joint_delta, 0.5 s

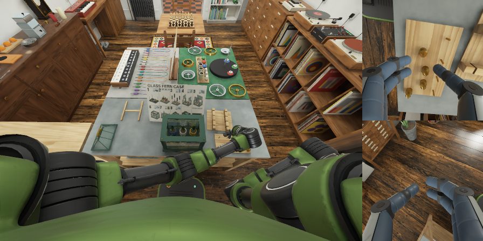R joints 58 0 126 -28 -74 155, 193 -662 231, -50 -44 -74, -61 79 -6, 12, tips 0 -15 146, 12 14 147, -12 14 147. L joints -65 34 66 -37 -84 -113, 400 -304 102, 0 1 -100, 100 5 0, 36, tips 0 27 145, 12 -27 146, -12 -26 146. Torso joints 677. Base. Camera 100 0 846, 51 3 -86, 5 -100 0

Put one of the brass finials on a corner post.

R500500500500500500499t500501499i500500500m500500500 L500502463496525525498t500499501i500502500m500501501
